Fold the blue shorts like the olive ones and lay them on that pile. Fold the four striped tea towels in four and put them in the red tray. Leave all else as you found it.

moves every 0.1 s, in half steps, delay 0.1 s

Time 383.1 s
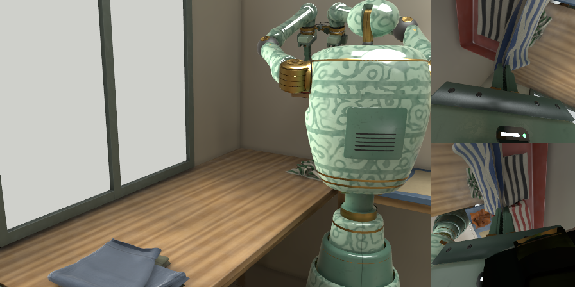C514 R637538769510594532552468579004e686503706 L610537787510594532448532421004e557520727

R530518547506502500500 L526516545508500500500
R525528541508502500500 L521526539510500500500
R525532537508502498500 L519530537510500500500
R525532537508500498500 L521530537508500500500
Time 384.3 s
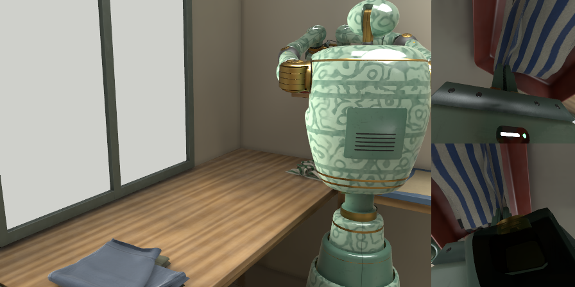C514 R651558792511589544552458574004e691519713 L624557810511589543448543426004e578531730

R510540512 L506536510
R508538510 L504534510
R508524506 L502522506
hold
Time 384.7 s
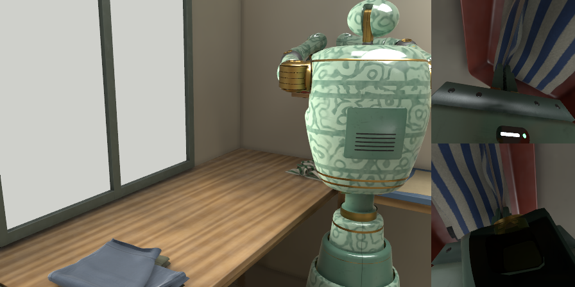C514 R653567795511589544552457574004e692524714 L625565813511589544449543426004e581535730

hold
R502500498
hold
R504502500500500498500
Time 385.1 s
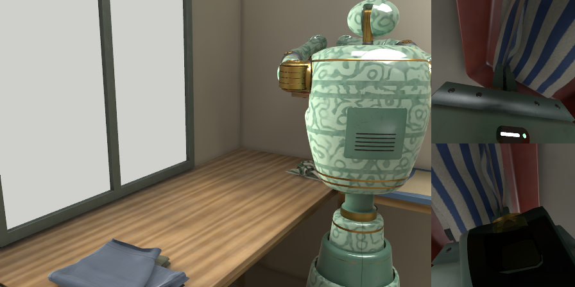C514 R653568795511589544552457574004e692524714 L626566813512589544449543426004e581535730

Re500494498
hold
hold
hold
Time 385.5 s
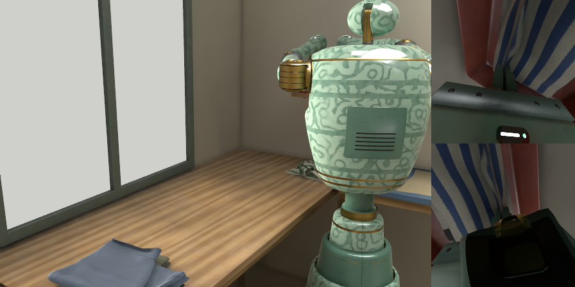C514 R653568795511589544551457574004e692524714 L626566813512589544449543426004e581535730

hold
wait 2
R504498500500500500510 L500496502502500500510
R504496504500500500521 L502494504502500500521
R504494504 L504492502
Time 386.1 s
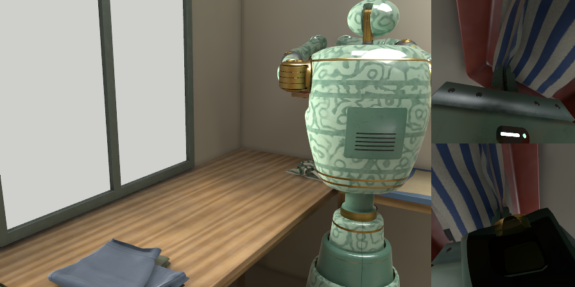C514 R653568795511589544551457574006e692524714 L626567813512589544449544426014e581535730

R502494502500500500512 L504492502500500500512
R502494502 L502492502
R502492504 L502490502
R502480500 L502478500
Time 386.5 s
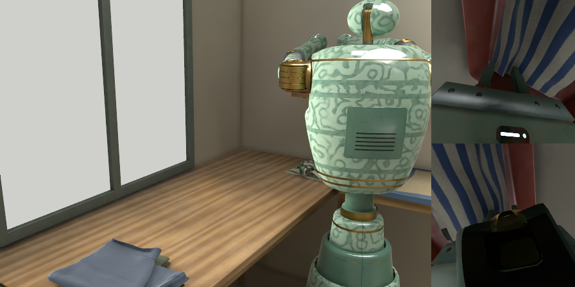C514 R654567796511589544551457574037e691524714 L626565814512589544449544426037e584534729

R502466496 L500466498
R502458496502502500500 L500456496
R498456492500502500503 L500454490500500500503
R489448470498500500500 L489448470496500500500
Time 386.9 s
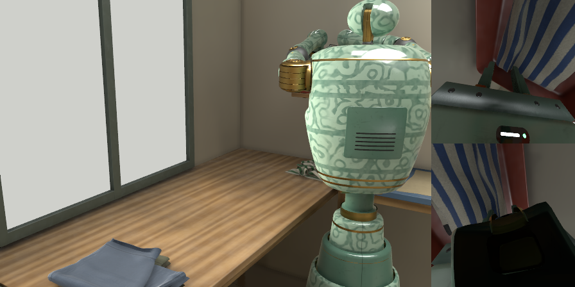C514 R654561796511589544552457574037e690521713 L626559814512589544449544426037e587530728

R478442447494500500500 L478442449494500500500
R474436433492500498500 L472438435492500500500
R472436431492500498500 L472436431492500500500
R474436431492502500500 L472436431492500500500e440470496
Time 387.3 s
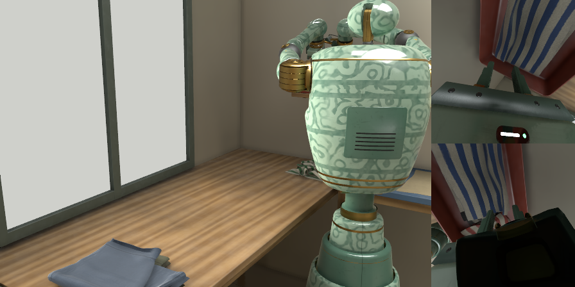C514 R651549787511590541552459575040e691514711 L623548805512590541448541425040e576527729

R476442437492502500500e491448476 L474440437492500500500e452466494
R485462459494500498500e491466482 L483462459492500500500
L493486482
L500500498
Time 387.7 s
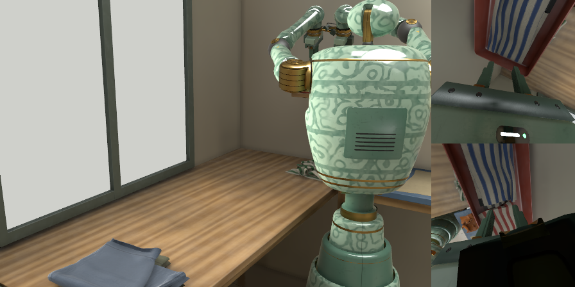C514 R646538775512592537552462577040e691504707 L618536793512592538448538423040e567522728

hold
hold
hold
R498498496 L500498496
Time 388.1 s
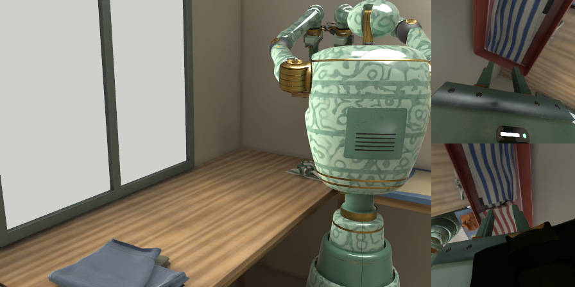C514 R646538775512592537552463577040e690504707 L618536793512592536448537423040e567522728

R500498496 L500498496
R500498496
hold
hold
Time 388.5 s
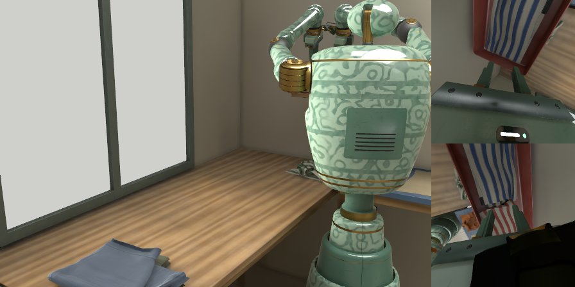C514 R646538775512592537552463577040e691504707 L618536793511592536448537423040e567522728

hold
R504524510502500500489 L504524510502500500489
R509546518504500502480 L511548518506500500480
R513558524506500502500 L513558524506500500500
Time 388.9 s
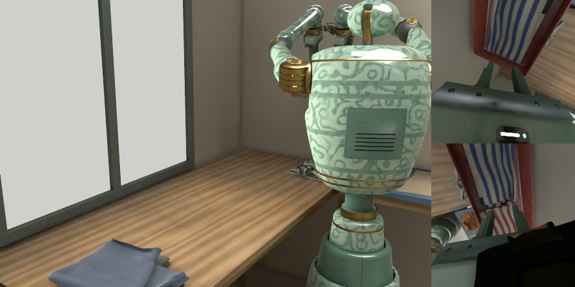C514 R646539775512592537552462577029e691505707 L618538793512592537448537423028e567523729

R513558526506500500490 L513556524506500500490
R511556524506500500500 L513556522506500500500
R511556522506498500491 L511556522506500500491
R513556522506498500500 L511556522506500500500
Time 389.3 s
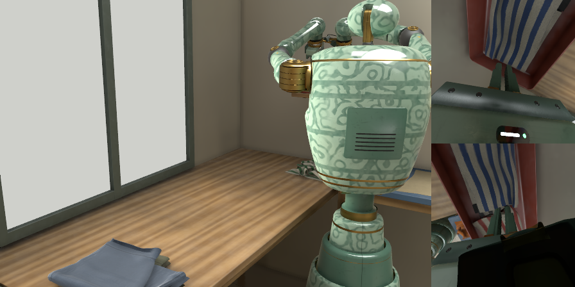C514 R648552781512591541552459575010e695512710 L621550799511591541449541424009e567531730

R513552524506500502500 L513552522506500500500
R513538524506500500500 L515540523506500500500
R517522523 L515522525506500500500
R517512523504500498500 L517512523506500498500
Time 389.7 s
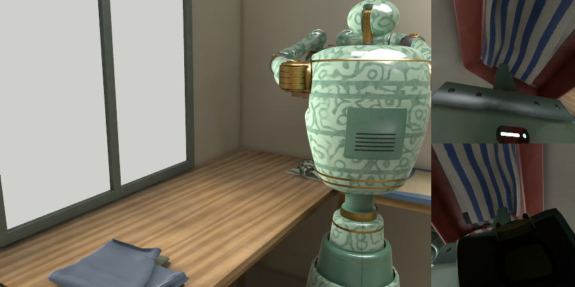C514 R651563786511589544552456574000e698519712 L623561804511589544449543426000e569538731

R517510525504500498500 L517512523
R515508523504500498500 L515508523502500498500
R515504519 L515504521502502498500
R513502518 L513500518504500498500
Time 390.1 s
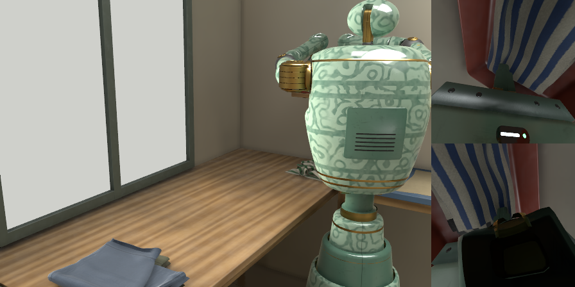C514 R655566791513588546551454573000e697522713 L627564809513588546449546427000e576538730

R511502518502500500500 L513500518
R511502520 L513502520
R513502518502500498500 L513502518502500500500
R508502510 L508500510
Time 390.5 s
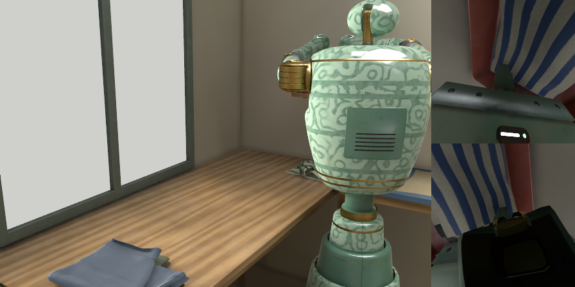C514 R657566795513587547551453572000e696524714 L629565814513587547450547428000e583536729

hold
hold
hold
hold
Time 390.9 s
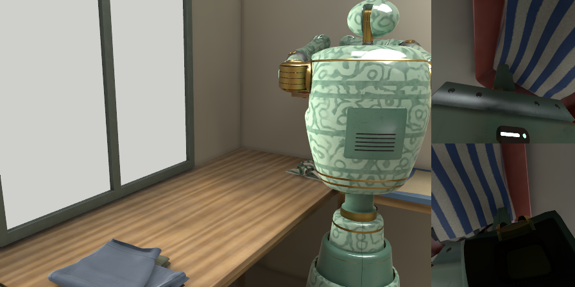C514 R658567797514587548550453572000e695524714 L630565815514587548450548428000e586535729

hold
R500498500 L500500500
R500498502 L500500502
hold
hold
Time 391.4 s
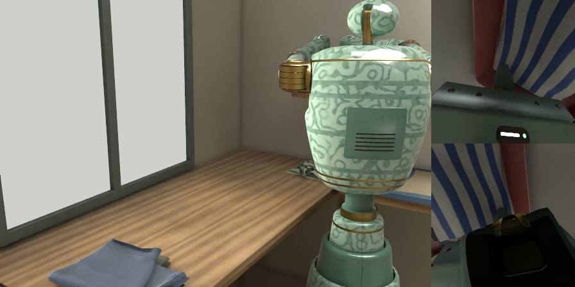C514 R658567797514587548550452572000e695525714 L631565815514587548449548428000e586535729

hold
R500480498 L498480498
R500460496 L498460496
R500450494 L500450494
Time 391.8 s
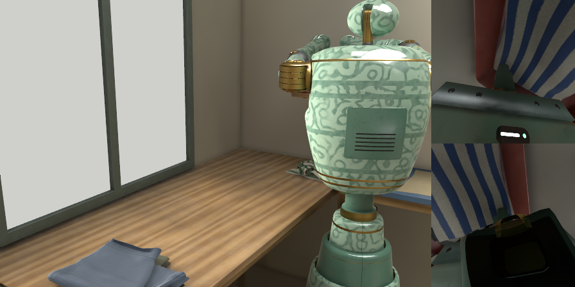C514 R658566797514587548550453572000e695524714 L630564816513587548450548428000e587534729

R496452490 L498450490
R483448471496500500500e494462488 L485448471496500500500
R468442445492502502500 L470442447490500500500
R462438429488502502500 L460440429488500502500
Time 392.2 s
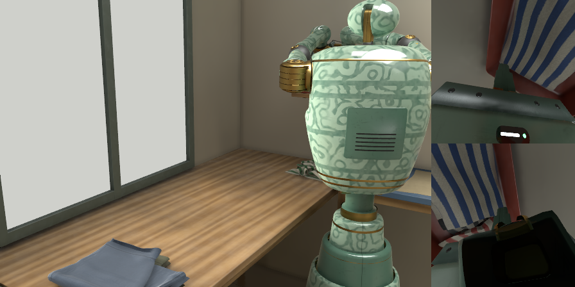C514 R657555795513587547551453573000e694518712 L630553813513587547449547428000e586529728

R461440425488500502500 L459440425488500502500e434484504
R463440427488500502500 L461440427488500502500e438474498
R466444433488500500500 L464444433486502502500
R476464457492500500500 L476464457
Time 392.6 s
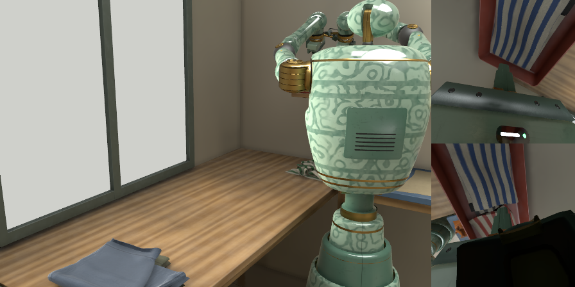C514 R649542780512591540552460576000e693508709 L621541798512591541449541424000e571526729

R491486482 L489486482
hold
R502502500498500500500
L500500498
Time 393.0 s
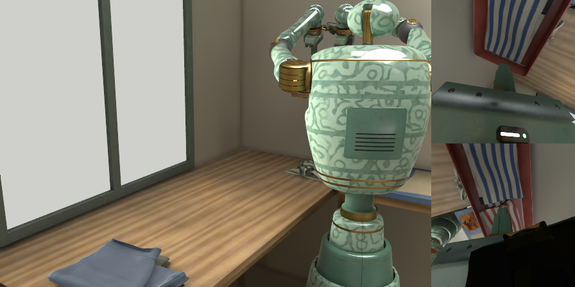C514 R646538775512592537552462577000e691505707 L618536793512592537448538423000e568523729

hold
hold
hold
B499501503
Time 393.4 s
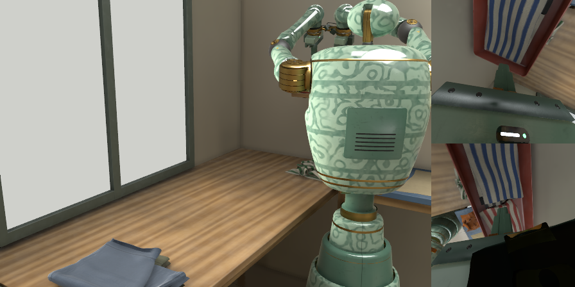C514 R646538775512592537552463577000e691505707 L618536793512592537448537423000e568523729

B497502513
B493504527
B489507541
B485509554
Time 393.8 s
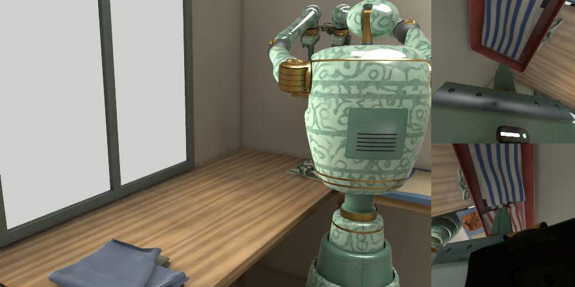C514 R640538774510592537549463579000e687505708 L612536792510592537451537421000e563523725

B483510563
B480511571
B479512575
B479512576
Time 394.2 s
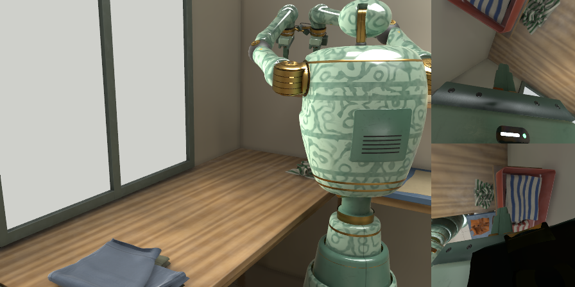C514 R609538768504592538534463587000e668505711 L578536779504592538466537414000e542523705

B480511574
B481511569
B483510562
B486508552
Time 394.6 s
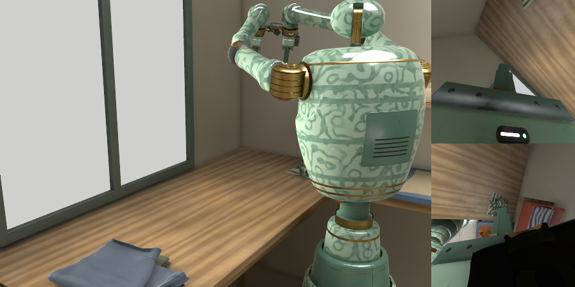C514 R574538752496592538514463592000e644505709 L541536756496592538485537408000e523523677

B489506540
B493505527
B497502512
B499502509
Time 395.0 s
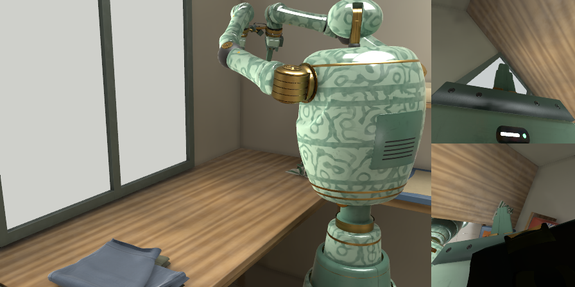C514 R556538739491592537503463593000e631505706 L523536740491592538496537407000e514523659

B498505517
B496510532
B493514547
B491517558
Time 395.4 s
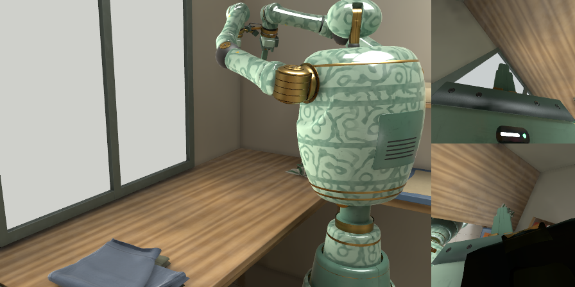C514 R549538735488592536498463593000e624505705 L516536734488592536501537407000e510523652

B490519566
B489520572
B489521576
B489521575
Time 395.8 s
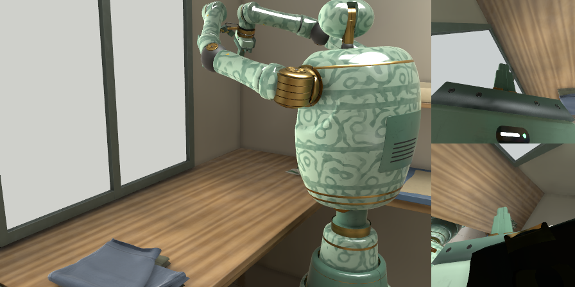C514 R521538712482592534481463591000e601505697 L488536705482592534519537409000e499523624

B489521573
B490519567
B491516558
B493513546
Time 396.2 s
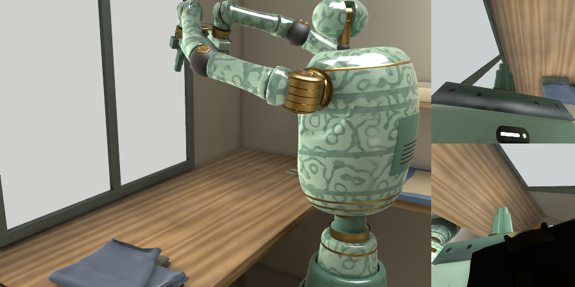C514 R495538681475592529462463585000e576505683 L464536667475592530538537415000e493523590

B495510533
B498506519
hold
hold
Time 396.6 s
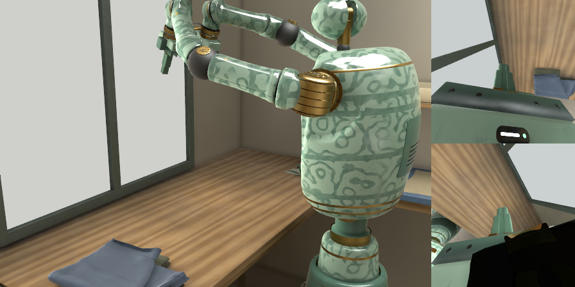C514 R485538664472592527453463580000e566505675 L456536646472592527546537420000e492523573

hold
hold
hold
hold
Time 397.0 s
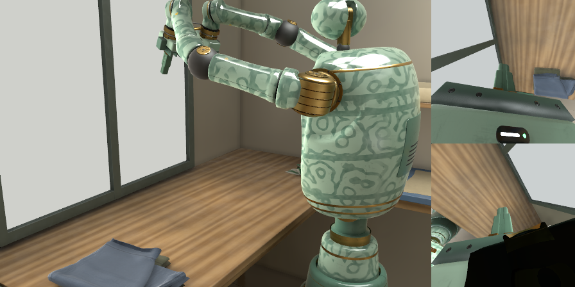C514 R485538664472592527453463580000e566505675 L457536647472592527546537420000e492523573

hold
hold
hold
hold
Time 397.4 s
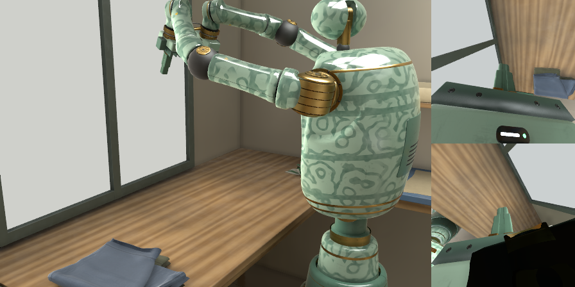C514 R485538664472592527453463580000e566505675 L456536647472592527546537420000e492523573

R500502500 L500502500
R500512500e496516504 L500512500e496512500
R500524500e492532508 L500526500e492526500
R500538500e490544512 L498538500e488540498
R498548502e491550516 L498548502e484548499
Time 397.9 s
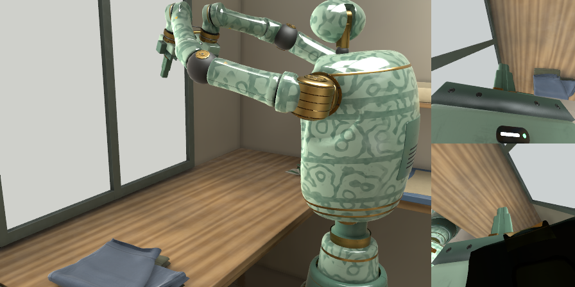C514 R485542664472592527453463580000e565508676 L456540647472592527546537420000e491526573

R500556502e491552518 L500556500500500498500e482552495
R500554500e491548516 L502552500e482550495
R500548500500500498500e490546514 L502548500e482548495
R502540500e492540512 L500540500e486540496
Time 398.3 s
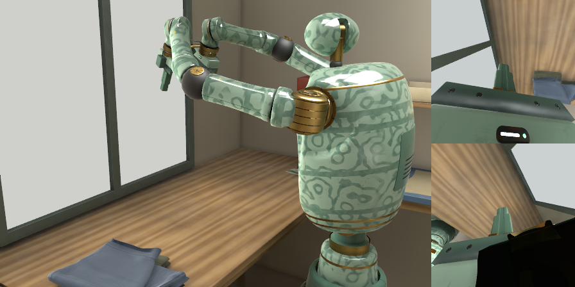C514 R484554664472592527453463580000e563519680 L456552647473593527547537420000e488537572

R502536500e494534512 L502536500e486534496
R502536500e494534512 L502534500e486534496
R502538500e494536514 L500538498e484536495
R502538498e494534512 L500536498e486536496
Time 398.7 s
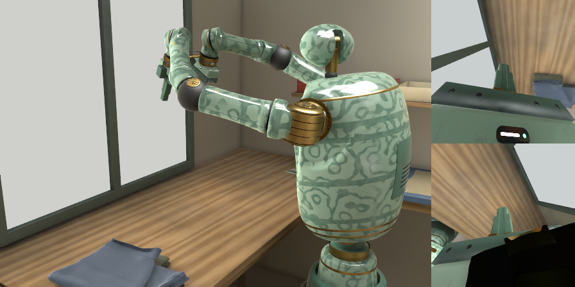C514 R485562665473593527453463580000e562527682 L456560647473592527547537420000e485545571

R500530498e496528510 L502532500e486528496
R502532498e494530510 L504532500e486530496
R502536500e494532512 L502536498e484532495
R502538500e496532514 L500538500e484534495
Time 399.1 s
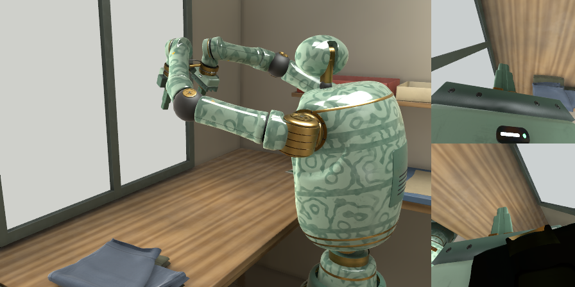C514 R485570664473593527453463580000e560534685 L456568647473592527547537420000e481552570

R502538500e496532514 L502538498e484532495
R504534498e496528512 L504532498e486528492
R504522498500500502500e498520508 L504520498e488518494
R504510496e500512504 L506510498500500502500e492510496
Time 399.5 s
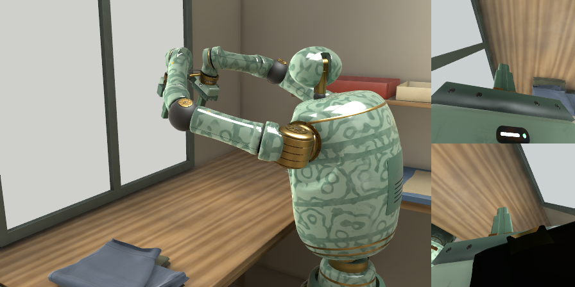C514 R485577664473593527453463580000e560540688 L456576647473592527547537420000e478559569

R504502498 L504500498e498498494
Le500498500
R504498498
hold
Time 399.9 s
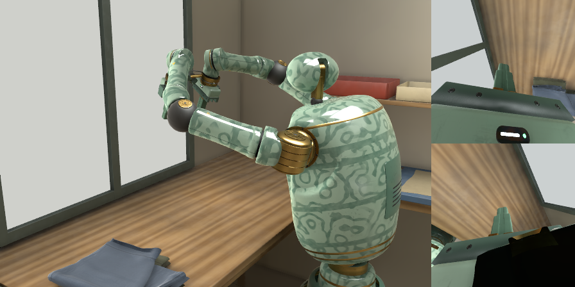C514 R485578664472592527453463580000e560542688 L457576647472592527546538420000e477560568

hold
R525520527500498496500 L507512476500488496510
R552538554500496492500 L512524452500476492508
R564548570498494490500 L514528441498472490500
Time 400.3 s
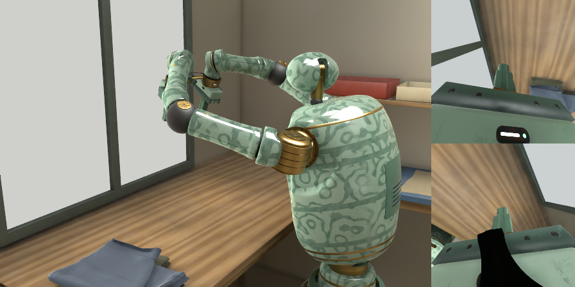C514 R488581668474593526452464580000e561542690 L457578643472593525552537423009e477560567

R562548568498494488500 L514528443498472490503
R562548568498494488500 L514530441498470488500
R564548566498494488500 L514530441498470488504
R564546566498496488500 L512528442498472490500
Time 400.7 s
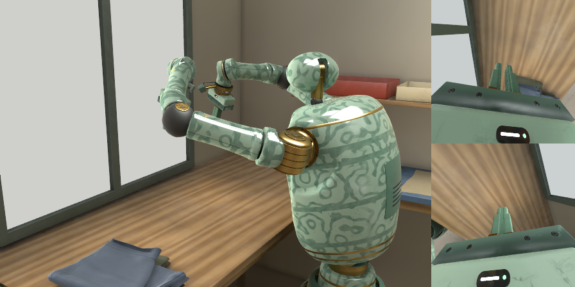C514 R501591682479595524446469578000e572548706 L460584631474595519569531435014e475560555

R562548568500496488500 L512528442498472490503
R562548568500494488500 L514528441500470490500
R562546566498494488500 L514528443498470490504
R562544566498496488500 L514528443498472488500
